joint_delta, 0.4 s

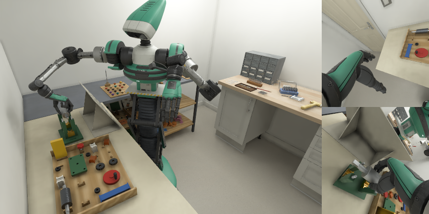R joints 79 88 -95 88 120 -95 -144, 304 -458 1037, 14 11 -98, -73 68 -2, 35, tips 14 22 124, 23 72 125, 6 72 125, -10 43 55, -22 42 51. L joints 52 45 -27 114 48 -102 36, 495 226 1234, 0 0 -100, -100 0 0, 96, tips 15 12 123, 21 -106 124, 4 -106 125, -13 -107 122, -28 -104 102. Torso joints 415. Base. Camera 1167 324 1631, -86 -16 -48, -19 98 2

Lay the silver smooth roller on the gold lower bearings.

R449449476453490548495485t504541483i499479494m500479491r500500500l500500500 L498502502502502501500500 B500500500
